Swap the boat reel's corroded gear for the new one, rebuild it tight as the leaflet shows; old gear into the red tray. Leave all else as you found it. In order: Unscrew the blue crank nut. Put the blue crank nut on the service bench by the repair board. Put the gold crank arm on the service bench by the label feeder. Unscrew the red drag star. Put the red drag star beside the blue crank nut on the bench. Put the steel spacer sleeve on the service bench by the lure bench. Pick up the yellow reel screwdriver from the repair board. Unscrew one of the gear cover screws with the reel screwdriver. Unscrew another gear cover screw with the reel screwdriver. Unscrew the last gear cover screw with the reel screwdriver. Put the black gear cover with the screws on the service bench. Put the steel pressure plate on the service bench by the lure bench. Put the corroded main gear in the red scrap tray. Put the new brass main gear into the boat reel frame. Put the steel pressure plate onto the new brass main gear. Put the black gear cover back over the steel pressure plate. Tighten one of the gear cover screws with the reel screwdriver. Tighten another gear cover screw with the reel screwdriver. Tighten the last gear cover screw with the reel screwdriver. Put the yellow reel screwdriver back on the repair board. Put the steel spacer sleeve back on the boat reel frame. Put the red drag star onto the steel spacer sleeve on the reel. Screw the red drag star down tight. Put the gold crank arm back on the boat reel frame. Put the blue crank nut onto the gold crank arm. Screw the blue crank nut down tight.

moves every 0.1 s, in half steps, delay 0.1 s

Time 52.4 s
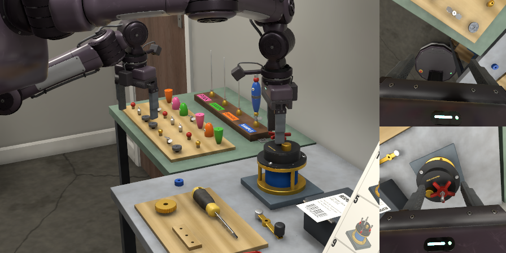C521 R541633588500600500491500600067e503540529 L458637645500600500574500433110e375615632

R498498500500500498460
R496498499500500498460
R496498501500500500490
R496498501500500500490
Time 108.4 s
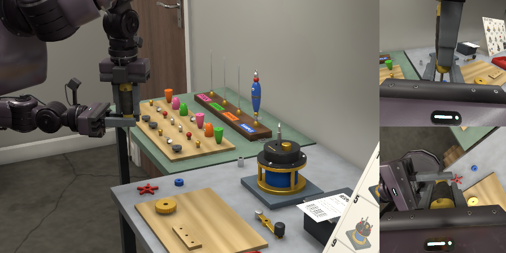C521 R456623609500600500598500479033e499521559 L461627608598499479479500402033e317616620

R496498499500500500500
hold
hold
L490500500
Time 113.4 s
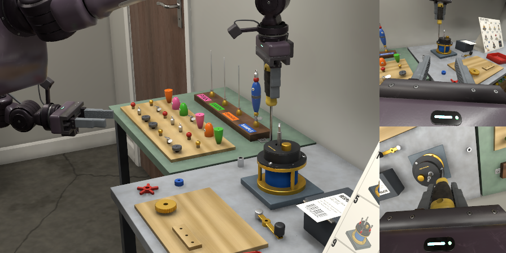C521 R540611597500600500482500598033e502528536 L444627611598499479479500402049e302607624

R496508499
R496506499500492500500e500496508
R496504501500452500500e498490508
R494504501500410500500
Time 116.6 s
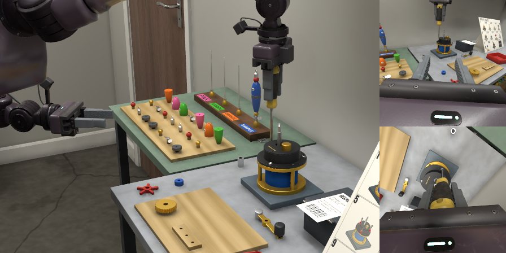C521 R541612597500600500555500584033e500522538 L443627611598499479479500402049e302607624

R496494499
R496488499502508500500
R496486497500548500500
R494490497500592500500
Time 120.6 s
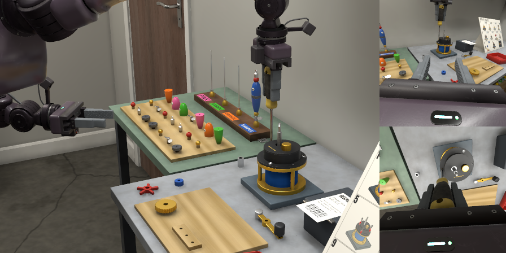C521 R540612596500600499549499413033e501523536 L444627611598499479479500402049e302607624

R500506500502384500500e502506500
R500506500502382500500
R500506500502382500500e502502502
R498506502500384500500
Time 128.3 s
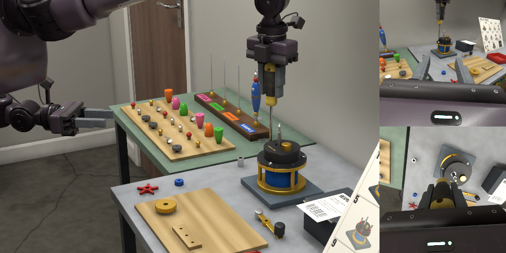C521 R540611596500600500563500422033e502529534 L444627611598499479479500402049e302607624

R493498503500616500500
R495496503500616500500
R496498501500614500500e500494508
R496498501498614500500
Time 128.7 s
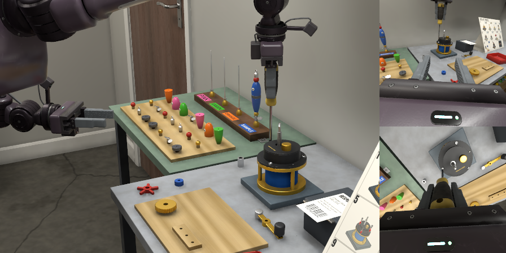C521 R539611596500600500471500404033e502529534 L444627611598499479479500402049e302607624

R495496503498616500500e500500508
R498498502500616500500e499496506
R498496502500614500500
R498496502500614498500e501502504
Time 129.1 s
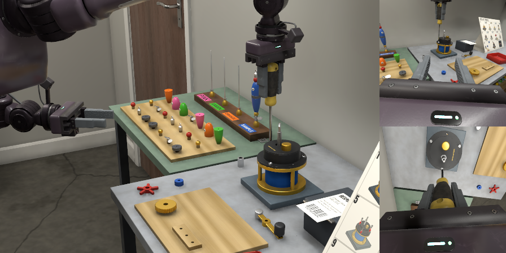C521 R539611597500600500412500452033e502528535 L444627611598499479479500402049e302607624

R500498500500614500500e500496508
R500498500500614500500
R500500502500608500500e501504504
R498504500500568500500
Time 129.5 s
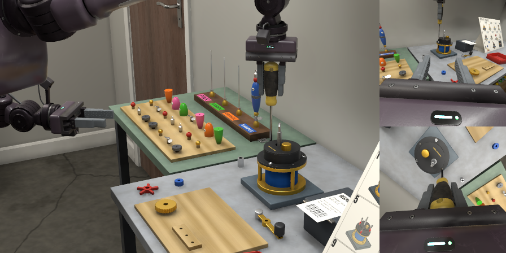C521 R540611597500600500411500545033e502529536 L444627611598499479479500402049e302607624

R496506499500516500500
R494506499500454500500
R494504501500408500500
R494502499500388500500e497486506
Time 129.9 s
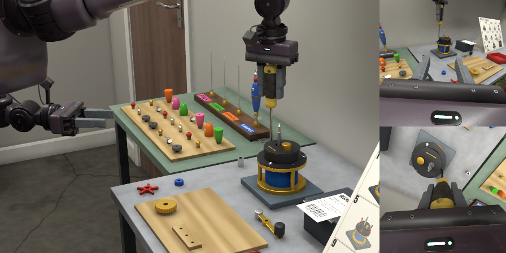C521 R540612597500600500408500540033e502529536 L444627611598499479479500402049e302607624

R494504499500384500500
R494504499500384500500
R496504497500384502500
R496504497502384502500
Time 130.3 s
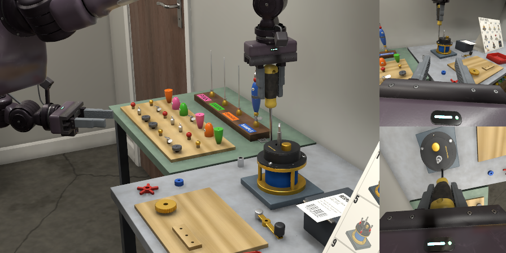C521 R539612597501600499406501466033e502526536 L443627611598499479479500402049e302607624

R496504497502384502500
R496504497502384500500
R496504497500384500500e495484503
R496504497500384500500e498492502
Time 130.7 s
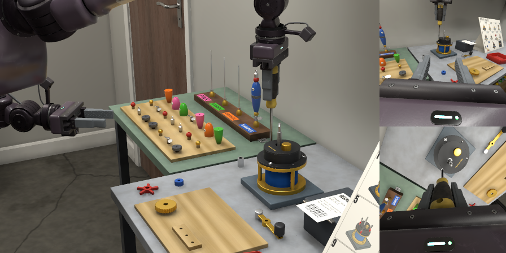C521 R540612596500600500465500406033e501525536 L444627611598499479479500402049e302607624

R498504498500384502500
R500504498500384502500
R498504498502384502500e502506500
R498504498502384500500
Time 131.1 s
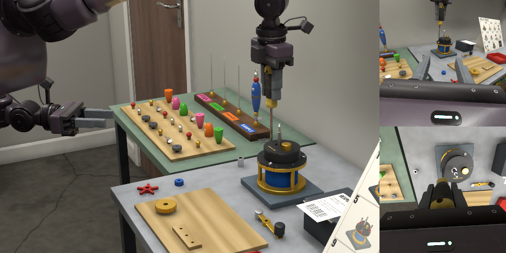C521 R540612596500600500559500419033e501523536 L443627611598499479479500402049e302607624

R498504500502384500500e502506500
R498504502500384500500
R500504502500384502500
R500504502500384502500e503508505
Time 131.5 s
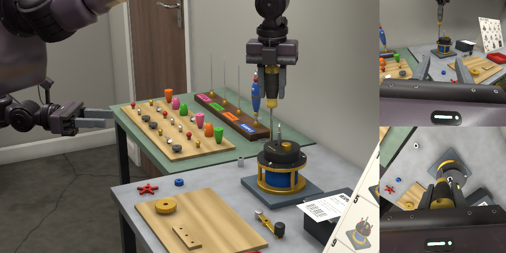C521 R540612596500600500600500493033e500522537 L443627611598499479479500402049e302607624

R498504502500384500500
R498504502502384500500
R498504502502392500500
R498504502500432500500
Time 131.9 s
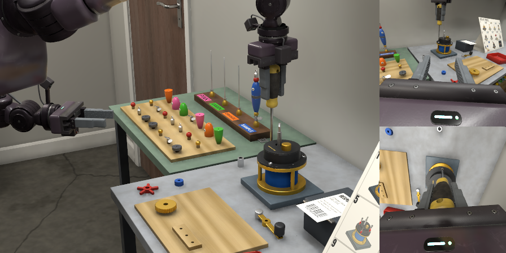C521 R541612596500600500577500564033e500522537 L443627611598499479479500402049e302607624

hold
R498504500500496500500
hold
R496502499
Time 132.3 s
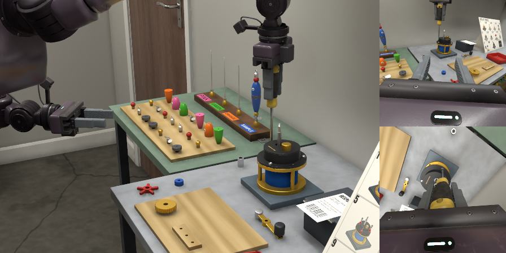C521 R541612597500600499554501584033e500521538 L443627611598499479479500402049e302607624

R496496499
R496488499502508500500
R496488497502548500500
R496492497500592500500
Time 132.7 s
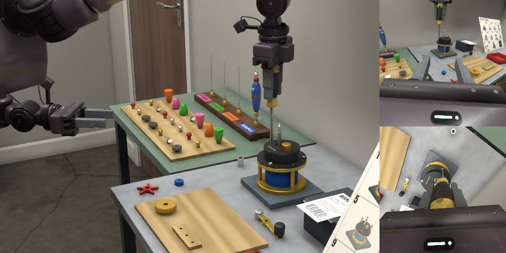C521 R541611597500600500556500583033e500521537 L444627611598499479479500402049e302607624

R496496497498612500500
R496496497500614500500
R494498497500614498500e505514497
R494498497500614498500
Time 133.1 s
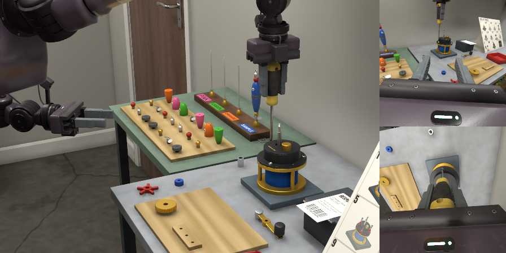C521 R541610596500600500600500509033e501525535 L444627611598499479479500402049e302607624

R494498499500616500500
R494498499500616500500e503508505
R494498501500614500500
R494496501500614500500
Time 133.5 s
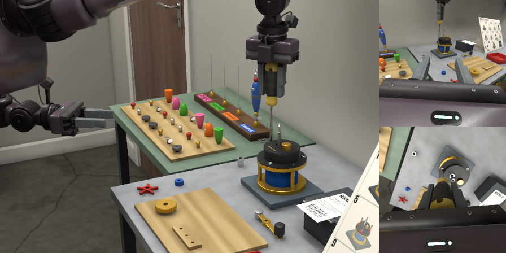C521 R540611596500600500578500438033e502527535 L444627611598499479479500402049e302607624

R494496499500616500500e502508500
R496498501500614500500e499496504
R495498503500614500500
R495496503500614498500e503504507
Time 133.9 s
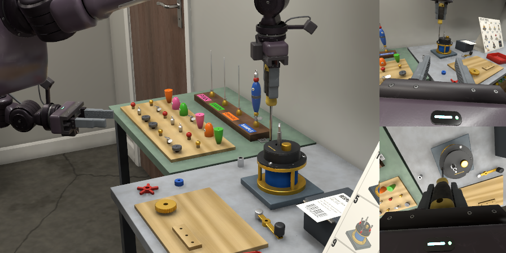C521 R540611596500600500492500400033e502529534 L444627611598499479479500402049e302607624

R496498501498614500500e499494506
R495498503500614500500
R497496504500616500500e501504504
R498498502500616500500e500494510
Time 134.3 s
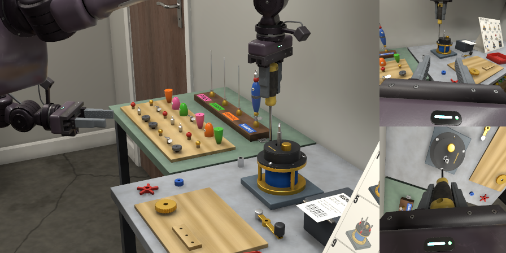C521 R539611597500600500426500433033e502528535 L444627611598499479479500402049e302607624

R498498502500614500500
R498496502500614500500e501502506
R500498500500614500500e499494506
R500498500500608500500
